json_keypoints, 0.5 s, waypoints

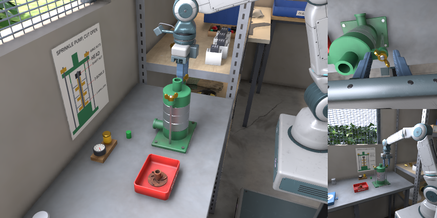R 526 120 201, 0 0 -100, 1 -100 0, 40. Base. Camera 303 912 629, 28 -78 -56, -94 -34 1
{"arm": {"points": [525.4, 119.6, 321.3, 525.4, 149.8, 201.3, 525.8, 89.3, 201.3]}, "base": [0.0, 0.0, 0.000]}

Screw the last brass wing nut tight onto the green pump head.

{"arm": {"points": [525.6, 119.6, 320.5, 525.8, 131.2, 200.5, 525.9, 108.0, 200.5]}, "base": [-0.1, 0.0, 0.000]}
